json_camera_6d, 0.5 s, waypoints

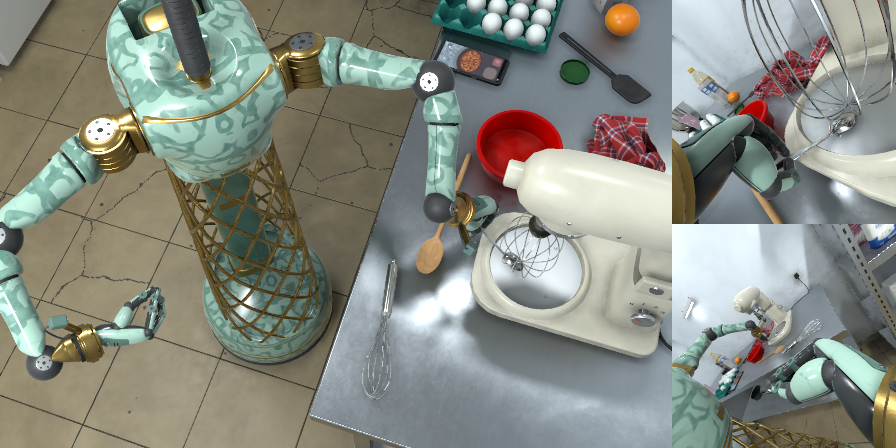R -306 118 1251, 39 -81 44, 89 45 3, 0, tips 12 34 103, 18 41 105, 3 41 105. L 284 8 1447, 14 50 86, -76 61 -23, 0, tips 15 -28 91, 16 -44 92, 5 -33 62. Camera 2273, -3 -44 -90
{"right": {"position": [-0.306, 0.118, 1.251], "rotation": [0.224, -0.381, -0.897, 0.893, 0.448, 0.033], "gripper": 0.000, "thumb": [0.012, 0.034, 0.103], "index": [0.018, 0.041, 0.105], "middle": [0.003, 0.041, 0.105]}, "left": {"position": [0.284, 0.008, 1.447], "rotation": [0.636, 0.619, -0.461, -0.760, 0.607, -0.232], "gripper": 0.000, "thumb": [0.015, -0.028, 0.091], "index": [0.016, -0.044, 0.092], "middle": [0.005, -0.033, 0.062]}}

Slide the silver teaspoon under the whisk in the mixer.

{"right": {"position": [-0.307, 0.118, 1.251], "rotation": [0.222, -0.381, -0.898, 0.893, 0.450, 0.030], "gripper": 0.000, "thumb": [0.013, 0.038, 0.102], "index": [0.018, 0.040, 0.104], "middle": [0.003, 0.041, 0.105]}, "left": {"position": [0.292, 0.019, 1.456], "rotation": [0.642, 0.643, -0.419, -0.759, 0.609, -0.229], "gripper": 0.000, "thumb": [0.016, -0.036, 0.087], "index": [0.018, -0.036, 0.087], "middle": [0.005, -0.034, 0.063]}}
